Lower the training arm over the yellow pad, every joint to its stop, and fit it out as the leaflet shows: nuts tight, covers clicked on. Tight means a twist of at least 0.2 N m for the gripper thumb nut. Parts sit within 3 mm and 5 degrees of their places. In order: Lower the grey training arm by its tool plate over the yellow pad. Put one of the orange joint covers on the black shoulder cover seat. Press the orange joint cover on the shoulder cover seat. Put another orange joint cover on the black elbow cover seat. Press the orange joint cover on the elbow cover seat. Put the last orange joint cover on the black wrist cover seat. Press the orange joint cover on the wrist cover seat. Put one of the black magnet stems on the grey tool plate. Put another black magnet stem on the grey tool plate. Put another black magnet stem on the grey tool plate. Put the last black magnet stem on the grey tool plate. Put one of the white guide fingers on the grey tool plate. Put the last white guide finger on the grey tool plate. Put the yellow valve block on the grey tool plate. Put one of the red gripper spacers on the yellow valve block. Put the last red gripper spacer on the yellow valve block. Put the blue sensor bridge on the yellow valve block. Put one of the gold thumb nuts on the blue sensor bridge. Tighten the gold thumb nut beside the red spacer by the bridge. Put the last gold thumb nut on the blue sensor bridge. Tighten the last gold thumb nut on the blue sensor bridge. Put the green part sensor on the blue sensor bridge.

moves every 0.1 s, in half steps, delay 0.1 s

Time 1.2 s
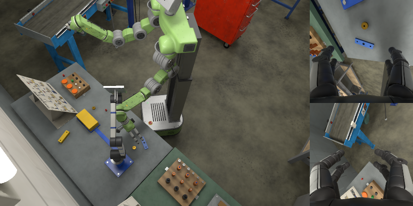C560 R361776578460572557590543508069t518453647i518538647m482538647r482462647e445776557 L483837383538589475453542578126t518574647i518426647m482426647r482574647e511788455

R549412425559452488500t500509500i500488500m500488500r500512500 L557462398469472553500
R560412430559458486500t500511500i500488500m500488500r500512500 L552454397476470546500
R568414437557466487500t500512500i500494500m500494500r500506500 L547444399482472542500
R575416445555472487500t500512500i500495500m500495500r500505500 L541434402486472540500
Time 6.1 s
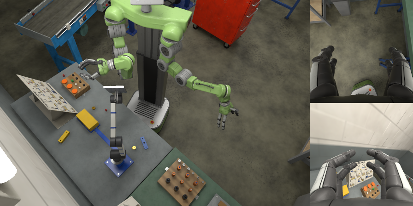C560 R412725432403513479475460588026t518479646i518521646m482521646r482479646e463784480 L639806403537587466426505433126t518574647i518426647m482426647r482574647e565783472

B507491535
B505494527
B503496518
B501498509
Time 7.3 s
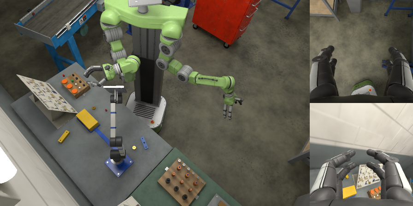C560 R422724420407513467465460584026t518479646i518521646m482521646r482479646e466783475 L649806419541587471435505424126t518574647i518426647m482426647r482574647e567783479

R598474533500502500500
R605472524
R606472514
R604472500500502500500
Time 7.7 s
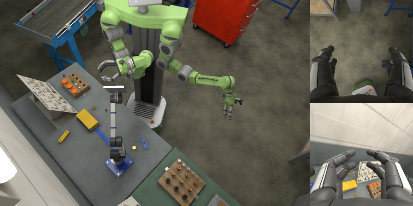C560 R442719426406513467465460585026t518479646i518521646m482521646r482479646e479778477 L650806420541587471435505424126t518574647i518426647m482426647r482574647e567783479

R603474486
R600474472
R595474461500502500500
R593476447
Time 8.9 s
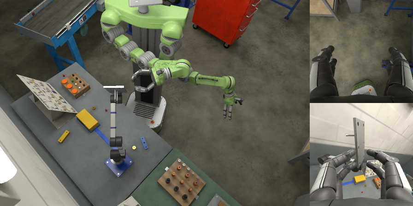C560 R485708401406513470467460585026t518479646i518521646m482521646r482479646e498740468 L650806419541587471435505424126t518574647i518426647m482426647r482574647e567783479

R486500499
R494498503
hold
hold
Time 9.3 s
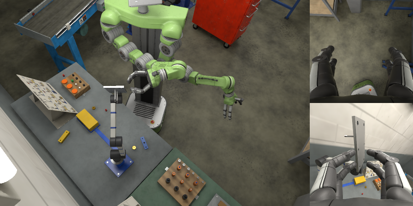C560 R481708400406513470467460585026t518479646i518521646m482521646r482479646e497742467 L650806419541587471435505424126t518574647i518426647m482426647r482574647e567783479

hold
R489500491
R480502478498498500500
R468504479
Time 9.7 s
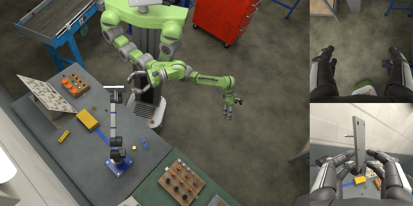C560 R481708399406513470467460585026t518479646i518521646m482521646r482479646e496742467 L650806419541587471435505424126t518574647i518426647m482426647r482574647e567783479

R461506488
R461504494
R469504495
R480500498
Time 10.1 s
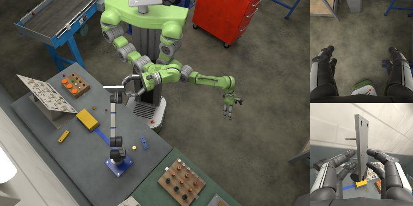C560 R473710395406513469466460585026t518479646i518521646m482521646r482479646e492745464 L650806419541587471435505424126t518574647i518426647m482426647r482574647e567783479

R488500501
hold
hold
hold
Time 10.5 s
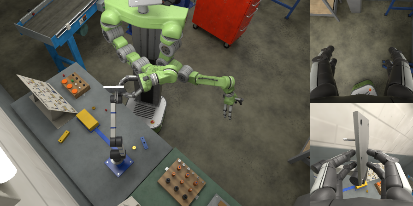C560 R471710394406513469466460585026t518479646i518521646m482521646r482479646e491746464 L650806419541587471435505424126t518574647i518426647m482426647r482574647e567783479

R496500504t500504500i500495500m500495500r500505500
R494500503
Rt500504500i500495500m500495500r500505500
Rt500504500i500495500m500495500r500505500
Rt500504500i500495500m500495500r500505500
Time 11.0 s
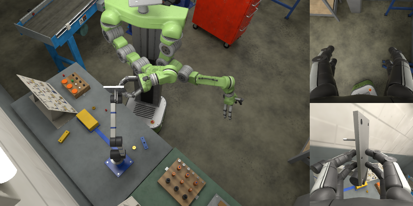C560 R470710394406513469467460585017t518483646i518516647m482516647r482484646e491747464 L650806419541587471435505424126t518574647i518426647m482426647r482574647e567783479

Rt500504500i500495500m500495500r500505500
Rt500504500i500495500m500495500r500505500
Rt500504500i500500499m500500499r500505500
Rt500504501i500501500m500501500r500501500
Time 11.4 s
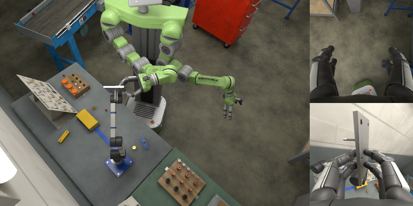C560 R470710394406513469467460585008t518488646i518512647m482512647r482489647e491746464 L650806419541587471435505424126t518574647i518426647m482426647r482574647e567783479

Rt500505498i500490496m500489496r500509496
R496498504t500516491i500471485m500471485r500526485
Rt500526482i500458471m500458471r500538472
Rt500529480i500457468m500457468r500542468
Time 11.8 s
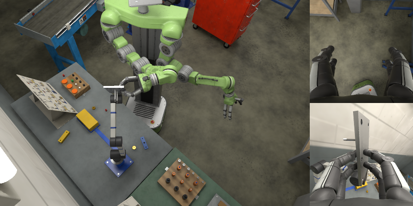C560 R470710394406513469467460585004t518491646i518510646m482511646r482491646e491747464 L650806419541587471435505424126t518574647i518426647m482426647r482574647e567783479

R496500504i500459470m500459470
R479500510500492500500
R455500516500482502500
R431500519498478504500
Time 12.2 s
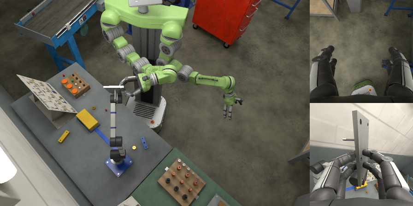C560 R469710394406512467465460585002t518491646i518509645m482509645r482491646e490749464 L650806419541587471435505424126t518574647i518426647m482426647r482574647e567783479

R419500518499476506500
R417500512497474506500
R418500506497474506500
R422500501497476506500
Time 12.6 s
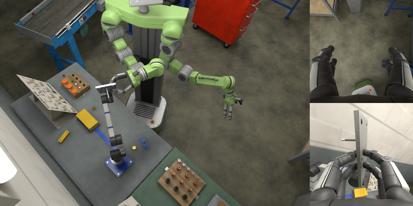C560 R458710396412509453454459579001t518491645i518509645m482509645r482491645e482765468 L650806420541587471435505424126t518574647i518426647m482426647r482574647e567783479

R423500495497476506500
R425500489497476506500
R426500485494476505500
R432500482494480505500t500527483m500458470r500540471
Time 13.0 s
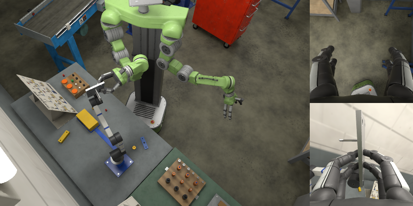C560 R441710395423504436441458569001t518492644i518509646m482509645r482492645e471775470 L650806420540587471435505424126t518574647i518426647m482426647r482574647e567783479

R438502486494484503500e455526494 Le502498500
R446514507490494497500
R447530531485506491500i500458469m500457469
R440542550481512486500
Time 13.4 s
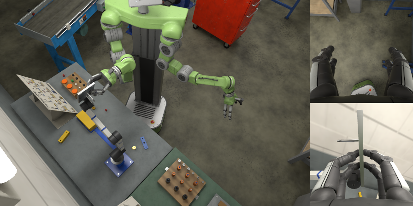C560 R430712393431500427433461563001t518493644i518510646m482510646r482493644e462781470 L650806419541587471435505424126t518574647i518426647m482426647r482574647e567783479

R433550559476514482500
R429556561476514480500i500457468m500458468
R431562561478516480500
R435566556480516480500t500525484i500456467r500540472
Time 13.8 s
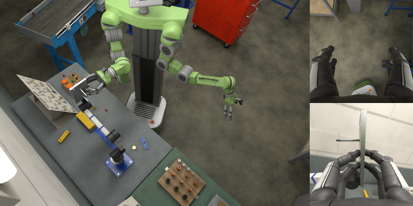C560 R419723402426498433435480573001t519493644i518510646m482509646r482492645e455793478 L650806419541587471435505424126t518574647i518426647m482426647r482574647e567782479

R438570550480514480500
R442574548480514480500
R444578546480514480500
R448580541480512478500
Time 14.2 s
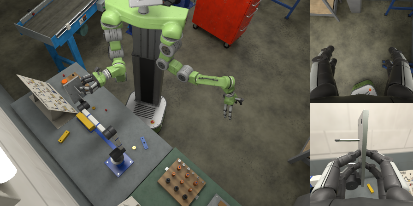C560 R408738413420500440440502580001t519494643i518511647m482509646r482492644e449804490 L650806419540587471435505424126t518574647i518426647m482426647r482574647e567782479

R449584539482512478500t500523486i500456466m500457467r500539473
R453588535482510478500
R457590532482508478500
R460594528482504476500m500456465
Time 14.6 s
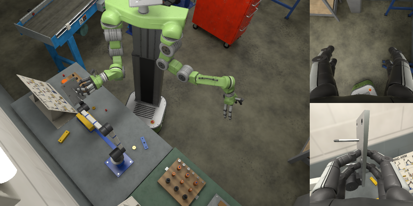C560 R399756421417505444447524581001t519494643i518511647m482510647r482493644e445812504 L650806420540587471435505424126t518574647i518426647m482426647r482574647e567782479

R462596524480502476500
R466598521478504476500
R470600519477504474500i500455464r500538474
R473600515477502472500
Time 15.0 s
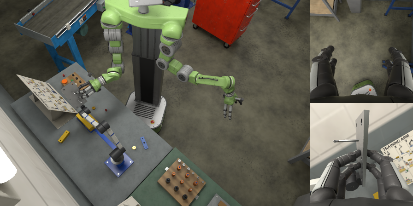C560 R393775427418511444454546576000t519494643i518511647m482510647r482493644e442818521 L650806420540587471435505424126t518574647i518426647m482426647r482574647e567782479

R475602512477502472500
R479604508475500470500
R482604506471500469500t499522487m500456465r500537475
R486604503465498467500
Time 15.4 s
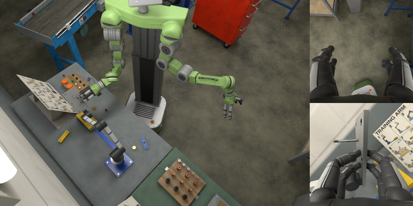C560 R390796430421517441466567565000t519494643i518511647m482510647r482493644e443820536 L650806420541587471435505424126t518574647i518426647m482426647r482574647e567782479

R488606499461496466500i500454463
R491606495459494466500
R497604490457494466500
R501598486459496470500
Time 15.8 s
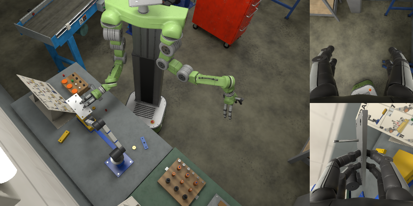C560 R389818431427517434483589542000t518494643i518510647m482510647r482493644e445819547 L650806420541587471435505424126t518574647i518426647m482426647r482574647e567782479

R504586484463496475500
R506568483472496481500i500455463m500456463r500537476
R504552484478496484500
R503536486483498490500
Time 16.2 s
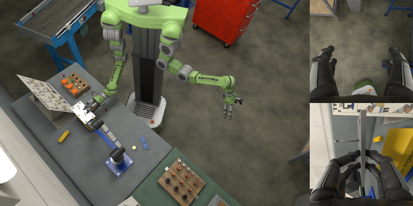C560 R391835429431512428499599517001t518493644i518510646m482510647r482493644e446819550 L650806420541587471435505424126t518574647i518426647m482426647r482574647e567782479

R501526486487498493500
R499522486491498493500
R497520486491500493500
R495512488493500495500
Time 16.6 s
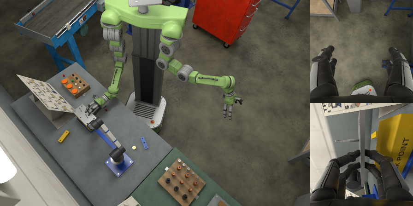C560 R392841428432509427506600507001t518493644i518509646m482509646r482493644e445820548 L650806420541587471435505424126t518574647i518426647m482426647r482574647e567782479

Rt500527483i500459469m500458468r500540471
hold
hold
R495506492t500515493i500477487m500476487r500523488
R498502496t500499500i500499500m500499500r500501500
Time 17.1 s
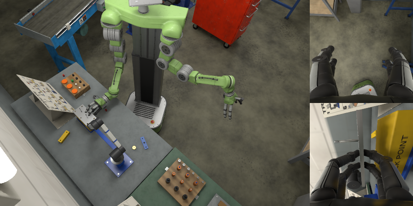C560 R392842428432508427507600504001t518492644i518508646m482509646r482493644e445820547 L650806420541587471435505424126t518574647i518426647m482426647r482574647e567782479

Ri500501500m500501500r500499500
R497502494t500498500r500499500
Rt500499499i500501499m500501499r500499499
Rt500498500i500502500m500502500r500499500
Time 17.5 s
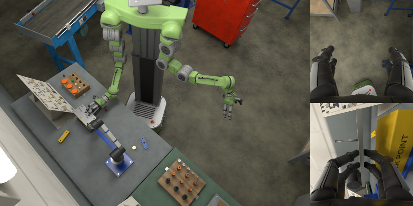C560 R392842428432508427508600504006t518489645i518510646m482511647r482490645e445820548 L650806420541587471435505424126t518574647i518426647m482426647r482574647e567782479

Rt500490501i500512500m500512499r500490500
R503498506t500481502i500516501m500516500r500481501
R516496521t500480502i500520501m500519500r500478501
R532496537t500486501i500515500m500515500
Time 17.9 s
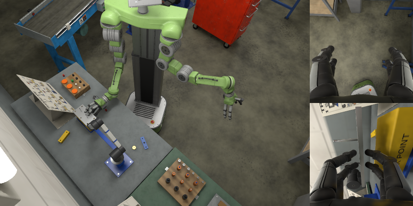C560 R392842427432508427508600504025t518478646i518519646m482520646r482481646e445820548 L650806419541587471435505424126t518574647i518426647m482426647r482574647e567782479

R532494539t500495500m500509500
R523496530t500499500
R511498515i500502500
hold
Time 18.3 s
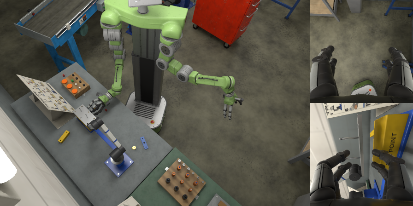C560 R399841435432509427508600504052t518465646i518534646m482534647r482466646e443817555 L650806420541587471435505424126t518574647i518426647m482426647r482574647e567782479

hold
R498500502
hold
B498507501
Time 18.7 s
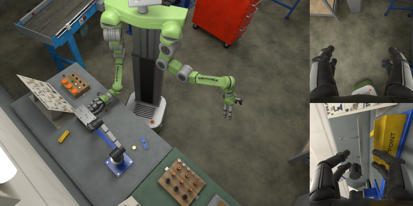C560 R399841435432508427508600504053t518465647i518535647m482535647r482465646e443817556 L650806419541587471435505424126t518574647i518426647m482426647r482574647e567782479

B495519503
B492532505
B490541506
B488548507
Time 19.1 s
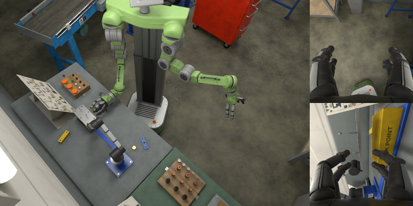C560 R406842434433509426509600504053t518465647i518535647m482535647r482465646e450817555 L656804421542586471436506424126t518574647i518426647m482426647r482574647e575782479

B487551507
B488550507
B489544506
B491535505
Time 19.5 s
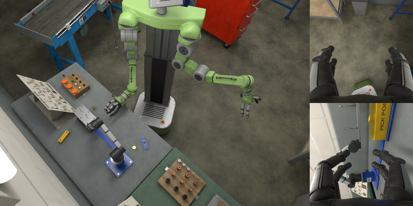C560 R433841432435508425508600504053t518465647i518535647m482535647r482465646e471817554 L683806423541587472437505422126t518574647i518426647m482426647r482574647e598782480

B494523503
hold
hold
hold
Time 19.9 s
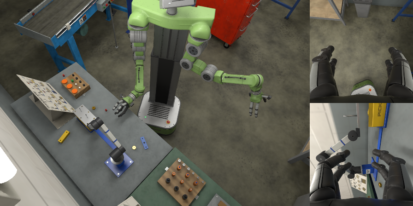C560 R445840431435508424508600504053t518465647i518535647m482535647r482465646e483817553 L696806425541587473438505422126t518574647i518426647m482426647r482574647e609782481

hold
hold
hold
hold
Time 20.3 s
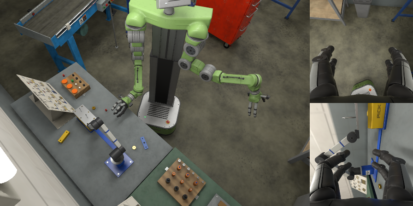C560 R442841431435509424508600504053t518465647i518535647m482535647r482465646e482817553 L693805425542586473438505422126t518574647i518426647m482426647r482574647e609782481

hold
hold
hold
R494472503
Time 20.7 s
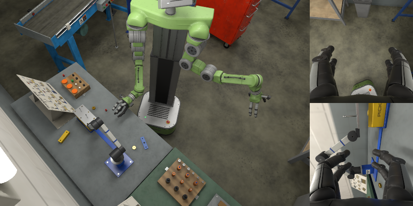C560 R444841431435508424508600504053t518465647i518535647m482535647r482465646e482817553 L694806425542587473438505422126t518574647i518426647m482426647r482574647e609782481

R492444503
R478440504498504496500
R460452506495512492500
R435472510491526485500
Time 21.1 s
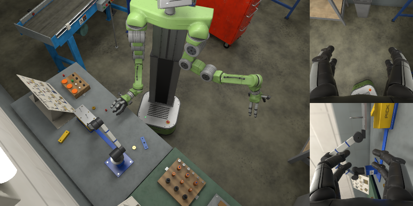C560 R441832431435509425509600504053t518466647i518535647m482535647r482465646e483817555 L694806425542587473438505422126t518574647i518426647m482426647r482574647e609782481

R413492516486538475500
R396504524483546467500
R386508531480550464500
R385510539476554464500
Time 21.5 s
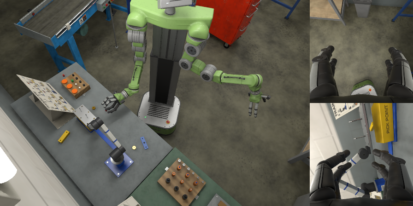C560 R423829435420515442525596490053t518466647i518535647m482535647r482465646e487819547 L694806425542587473438505422126t518574647i518426647m482426647r482574647e609782481

R390510547474556464500
R390510553472556462500
R393510556470554461500
R393508562466556461500
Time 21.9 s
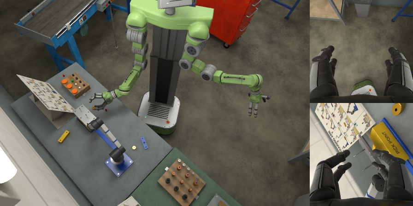C560 R399832445409530471540582460053t518466647i518535647m482535647r482465646e486821533 L694806425542587473438505422126t518574647i518426647m482426647r482574647e609782481

R396504568464556461500
R398500572460554460500
R401496578456554462500
R405488581454554464500
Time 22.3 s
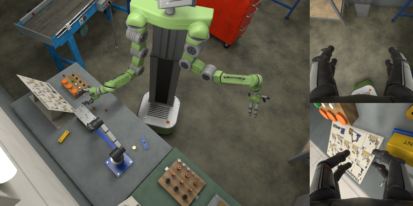C560 R377833459415552496537555425053t518466647i518535647m482535647r482465646e478821519 L694806425542587473438505422126t518574647i518426647m482426647r482574647e609782481

R409482583453550466500
R417472580451544471500
R429468575456536476500
R449480559470524485500
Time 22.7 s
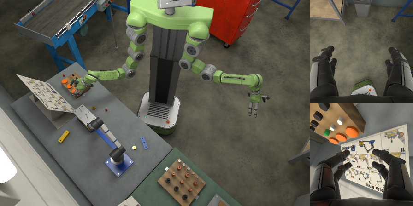C560 R358830476430571501514516402053t518466647i518535647m482535647r482465646e462817512 L694806425542587473438505422126t518574647i518426647m482426647r482574647e609782481

R468498539483514492500
R482532524
R489558515
R497566508
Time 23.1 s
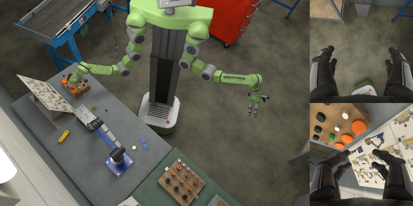C560 R350831485436577498503500400053t518466647i518535647m482535647r482465646e454815513 L694806425542587473438505422126t518574647i518426647m482426647r482574647e609782481

R500558504500500500500
R502536502
R500516502
hold
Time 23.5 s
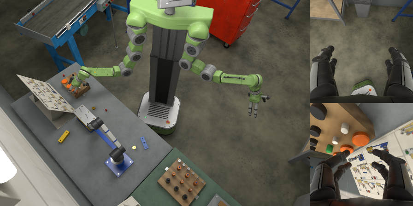C560 R349843486436577498503500400053t518466647i518535647m482535647r482465646e457816515 L694806425542587473438505422126t518574647i518426647m482426647r482574647e609782481

hold
hold
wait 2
R502500500
R504500500
